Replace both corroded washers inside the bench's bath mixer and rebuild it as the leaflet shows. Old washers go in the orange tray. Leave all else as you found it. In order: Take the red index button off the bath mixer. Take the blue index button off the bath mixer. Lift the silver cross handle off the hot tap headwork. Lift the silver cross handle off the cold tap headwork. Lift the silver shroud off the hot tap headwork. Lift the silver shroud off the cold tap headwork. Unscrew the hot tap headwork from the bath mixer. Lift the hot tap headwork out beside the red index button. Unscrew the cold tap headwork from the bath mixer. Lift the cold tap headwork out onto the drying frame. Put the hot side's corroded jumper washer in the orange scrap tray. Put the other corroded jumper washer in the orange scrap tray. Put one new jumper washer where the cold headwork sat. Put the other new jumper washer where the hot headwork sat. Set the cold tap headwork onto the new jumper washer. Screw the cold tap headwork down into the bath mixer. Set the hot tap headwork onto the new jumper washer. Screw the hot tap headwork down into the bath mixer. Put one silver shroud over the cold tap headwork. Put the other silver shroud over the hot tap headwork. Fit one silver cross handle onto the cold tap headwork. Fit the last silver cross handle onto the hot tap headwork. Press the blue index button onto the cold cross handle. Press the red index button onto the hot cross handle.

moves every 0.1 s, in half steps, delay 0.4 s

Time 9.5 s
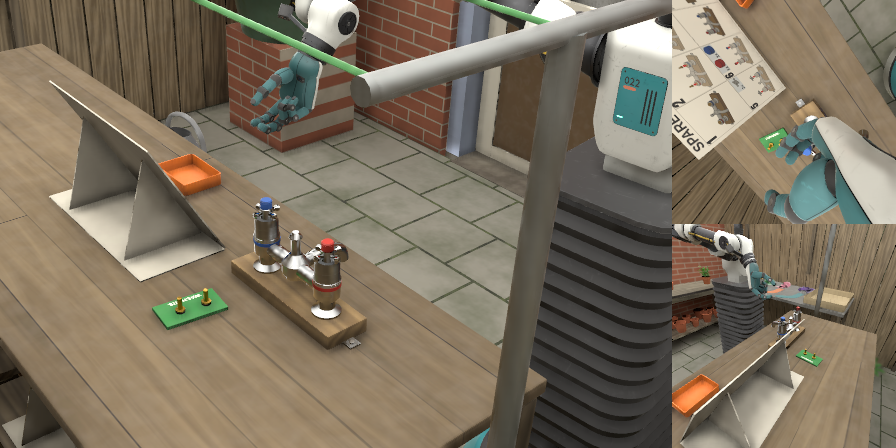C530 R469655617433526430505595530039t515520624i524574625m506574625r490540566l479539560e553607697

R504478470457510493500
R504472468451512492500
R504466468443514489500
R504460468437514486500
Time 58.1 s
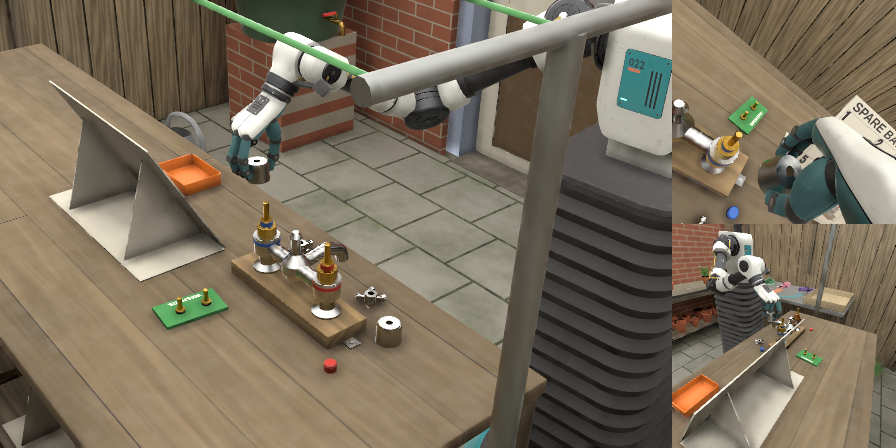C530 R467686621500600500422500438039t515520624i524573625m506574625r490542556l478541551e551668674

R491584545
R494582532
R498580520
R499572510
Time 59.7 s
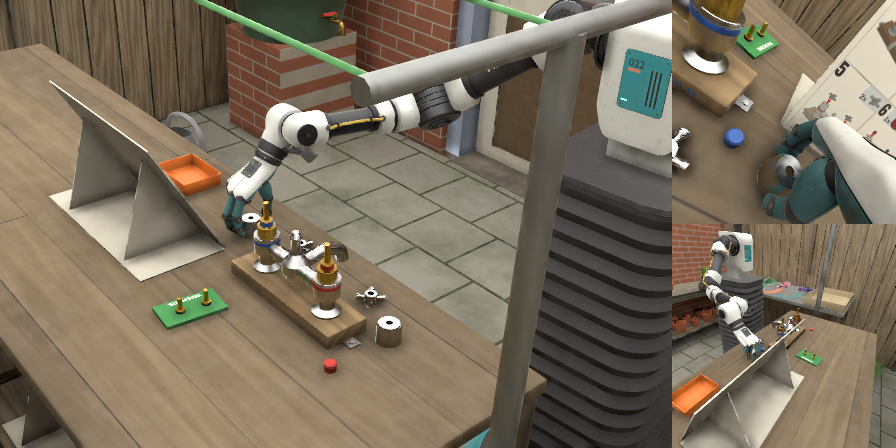C530 R462728641500600500422500438056t515511624i524582625m506582625r490541558l478541553e557674677

R507422477500504500500t500507500i500497500m500497500r500500502l501499503
R514424451500508500500t500504500i500496500m500497500r500500502
R521430426500512500500t501507499i500496500m500497499
R523432410500514500500t500499500i500500501m500499500
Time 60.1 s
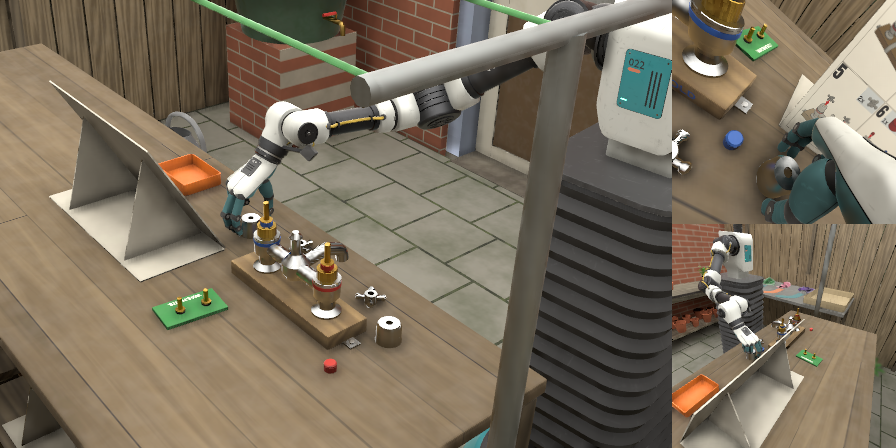C530 R462724641500600500422500438057t515510624i524583625m506583625r490540563l478540556e556672680

R525434404500514500500i500500501
R525434404500514500500i500501500
R525434404500514500500
R528436403500516500500
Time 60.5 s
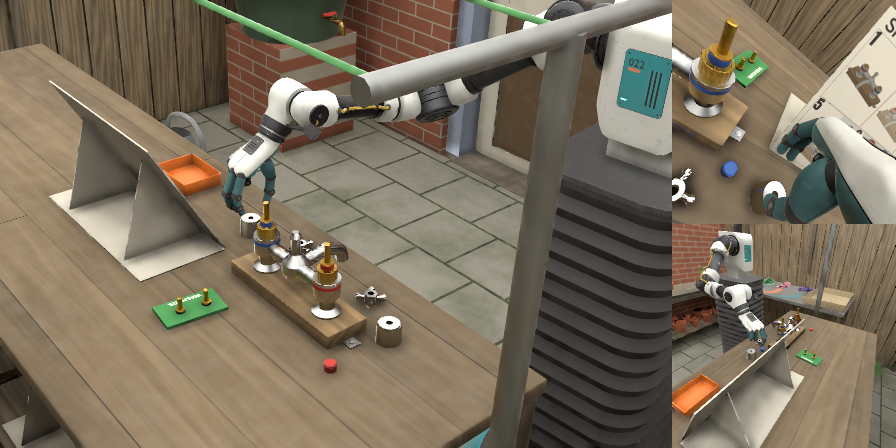C530 R465709629500600500418500443045t515518624i524578625m506578625r490540566l479539559e556674675

R534442401500516500500
R544452400502516500500
R554466404502518500500
R564478403500520500500
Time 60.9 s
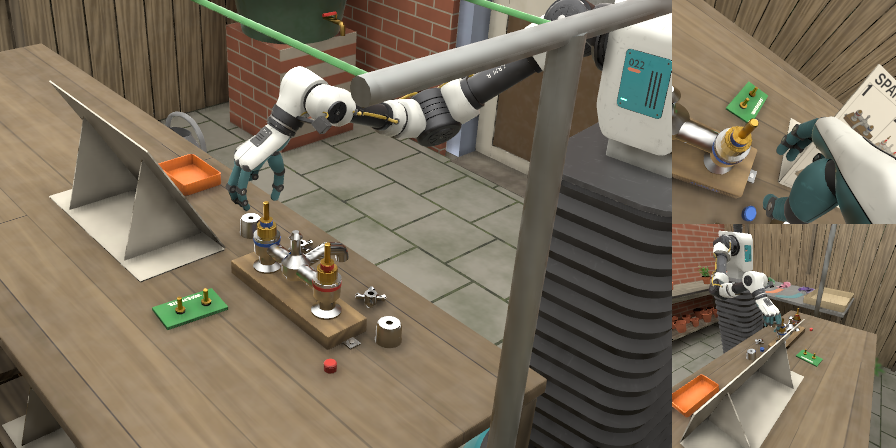C530 R469695610500600500412500452049t515515624i524579625m506579625r490540566l479539559e555678655

R572490406500520500500
R575496408500518500500
R573498412502518500500
R568498419502518498500
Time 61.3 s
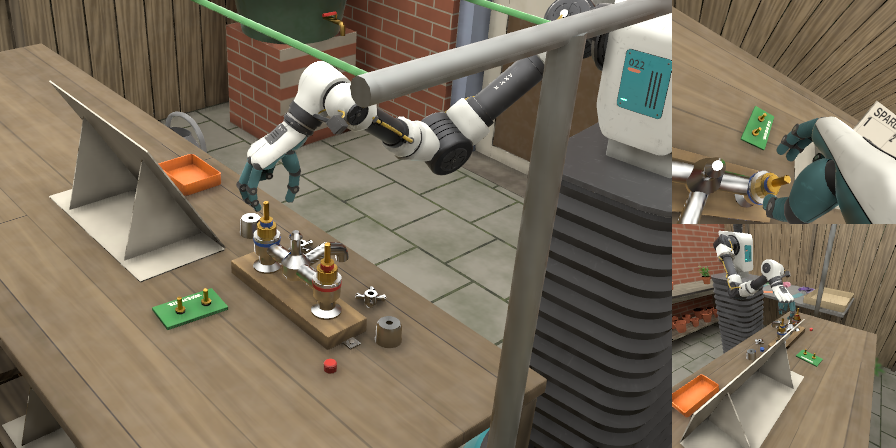C530 R481686587500600500406500466049t515515624i524579625m506579625r490540566l479539559e561681630

R556500436500514498500
R539500458500508500500
R521498478
R507498493500502500500
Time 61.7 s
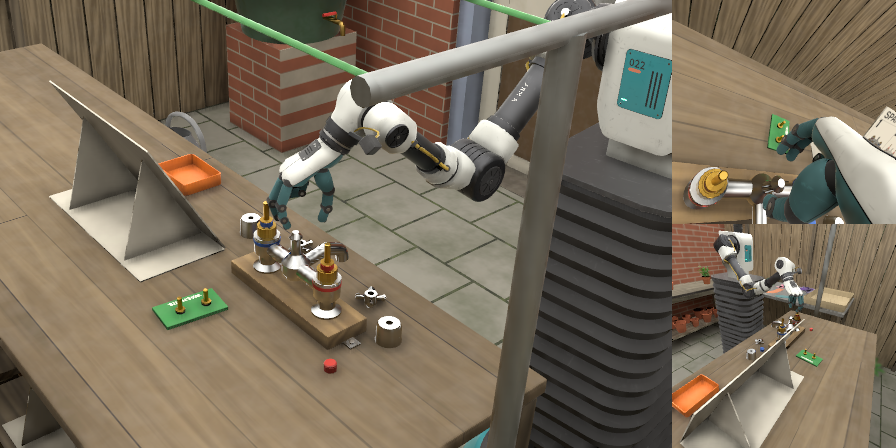C530 R494685571500600500403500478049t515515624i524579625m506579625r490540566l479539559e574682609

hold
hold
hold
hold
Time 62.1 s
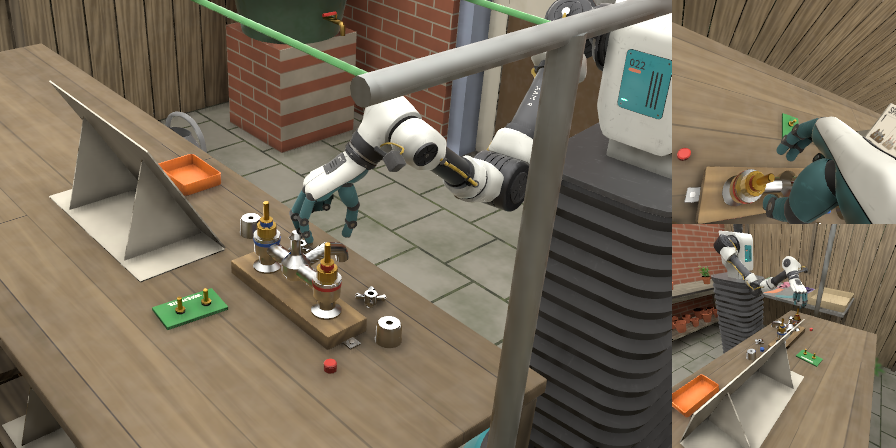C530 R501685563500600500401500483049t515515624i524579625m506579625r490540566l479539559e579682604

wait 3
R502520502
R504544504
R504566504
R502572502
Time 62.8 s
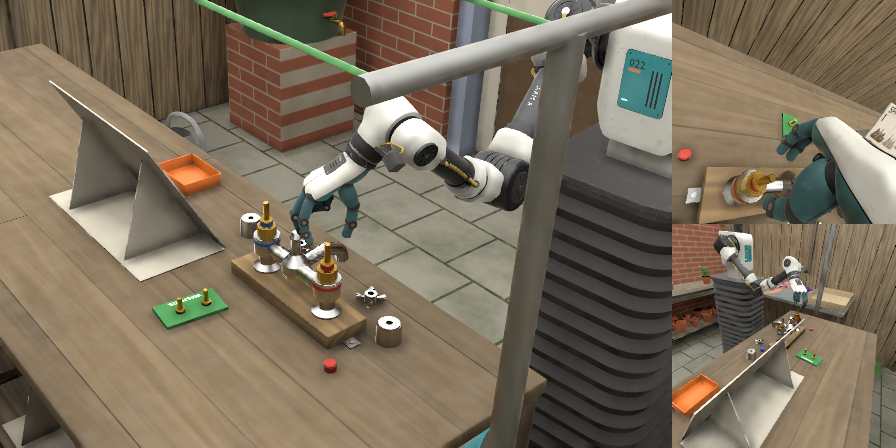C530 R500686563500600500401500483049t515515624i524579625m506579625r490540566l479539559e579681604

R502566500
R502548500
R502524498
hold
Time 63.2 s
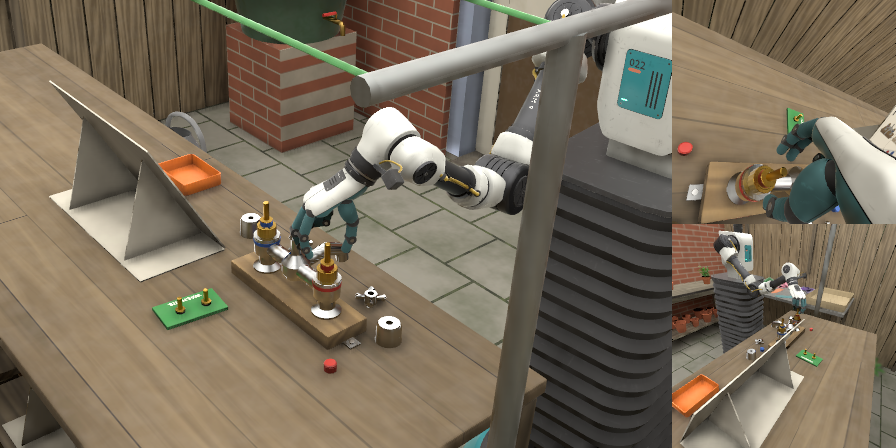C530 R500697564500600500401500483049t515515624i524579625m506579625r490540566l479539559e582686608

hold
Rt500506500i500494500m500494500
Rt500512500i500488500m500488500
Rt500512500i500488500m500488500
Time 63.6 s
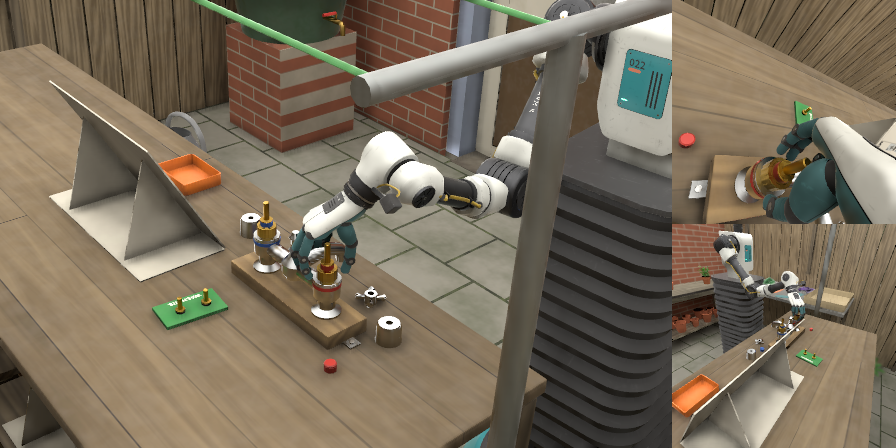C530 R500704564500600500401500483049t515515624i524579625m506579625r490540566l479539559e584688610

Rt500511500i500488500m500488500
R502500500t501506499i499498499m500499499
R502500500t502523493i498490497m499492496r500500498l500501498
Rt505538483i497483493m499485491r500500497l501500497
Rt505541481i497480492m499482491
